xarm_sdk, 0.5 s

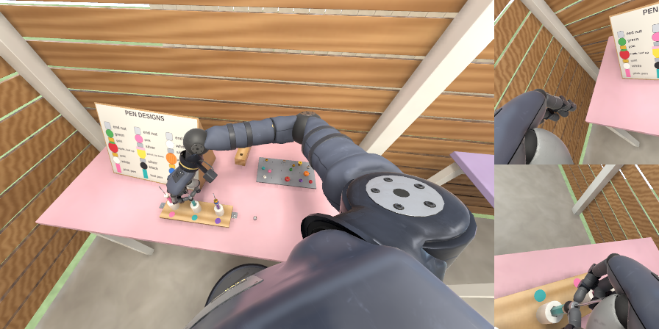R 439 -25 109, -1 -9 -100, -1 100 -9, 2, tips 18 33 107, 19 57 109, 7 44 67, -10 41 59, -21 41 54. L 445 354 442, 0 0 -100, -100 0 0, 96, tips 15 12 123, 21 -106 124, 4 -106 125, -13 -107 122, -28 -104 102. Base. Head -34 52. Camera 113 -42 625, 51 -35 -79, -56 -83 0
right.set_servo_cartesian([438.7, -25.5, 109.5, -174.8, -0.3, -179.7])
right.set_gripper_position(16)
right.move_thumb(18.1, 33.4, 106.7)
right.move_index(18.6, 56.6, 108.7)
right.move_middle(6.5, 43.8, 66.7)
right.move_ring(-9.8, 41.0, 59.4)
right.move_little(-21.4, 40.7, 53.6)
left.set_servo_cartesian([444.8, 353.8, 441.8, 179.9, -0.1, -90.0])
left.set_gripper_position(850)
left.move_thumb(15.1, 12.0, 123.1)
left.move_index(21.1, -105.7, 124.2)
left.move_middle(4.0, -106.2, 125.3)
left.move_ring(-12.5, -106.9, 121.5)
left.move_little(-28.1, -104.4, 102.2)
base.move(0.0, 0.0, 0.0)
head.move(-34.1, 51.8)

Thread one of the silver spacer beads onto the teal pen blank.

right.set_servo_cartesian([438.6, -25.5, 109.6, -174.8, -0.3, -179.7])
right.set_gripper_position(109)
right.move_thumb(18.1, 26.4, 106.6)
right.move_index(18.2, 65.5, 108.7)
right.move_middle(6.5, 43.8, 69.2)
right.move_ring(-9.8, 41.0, 60.9)
right.move_little(-21.4, 40.2, 55.1)
left.set_servo_cartesian([444.7, 353.7, 441.9, 179.9, -0.1, -90.0])
